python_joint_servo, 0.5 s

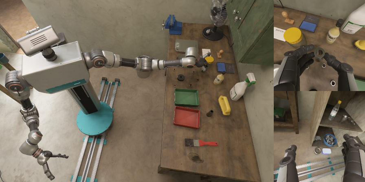R joints 0 18 -10 125 38 -63 49, 572 -200 1, 66 54 -52, 74 -58 34, 126, tips 0 -75 145, 23 74 147, 0 74 147, -23 74 147. L joints 8 59 49 63 15 -76 110, 268 1036 143, 16 64 -75, 97 -25 -1, 21, tips 0 20 144, 23 -23 146, 0 -19 146, -23 -23 146. Torso joints 719. Base. Camera 877 281 1172, -49 15 -86, 34 94 -3
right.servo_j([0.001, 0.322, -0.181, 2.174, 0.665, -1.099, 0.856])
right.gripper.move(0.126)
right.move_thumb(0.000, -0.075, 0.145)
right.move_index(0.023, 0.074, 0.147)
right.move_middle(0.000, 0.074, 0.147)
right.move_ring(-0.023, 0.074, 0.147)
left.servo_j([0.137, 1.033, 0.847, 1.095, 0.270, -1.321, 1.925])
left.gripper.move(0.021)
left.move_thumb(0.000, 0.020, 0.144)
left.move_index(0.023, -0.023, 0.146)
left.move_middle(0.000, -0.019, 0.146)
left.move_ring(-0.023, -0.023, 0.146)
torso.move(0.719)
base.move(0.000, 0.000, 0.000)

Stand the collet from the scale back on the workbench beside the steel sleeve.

right.servo_j([0.000, 0.323, -0.179, 2.173, 0.669, -1.097, 0.854])
left.servo_j([0.198, 0.981, 0.717, 0.941, 0.266, -1.124, 1.948])
left.gripper.move(0.007)
left.move_thumb(0.000, 0.009, 0.141)
left.move_middle(0.000, -0.007, 0.141)
